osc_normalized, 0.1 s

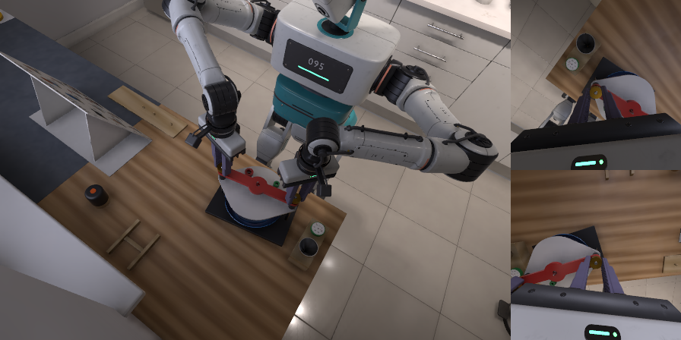R 492 -74 964, 0 0 -100, -28 -96 0, 27. L 455 142 964, 0 0 -100, 76 -65 0, 27. Base. Camera 841 196 1647, -49 -23 -84, -54 83 8

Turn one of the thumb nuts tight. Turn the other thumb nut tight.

[0.000, 0.002, -0.001, 0.001, 0.002, -0.358, 0.70, 0.000, 0.000, 0.000, 0.000, 0.000, -0.361, 0.72, 0.000, 0.000, 0.000]
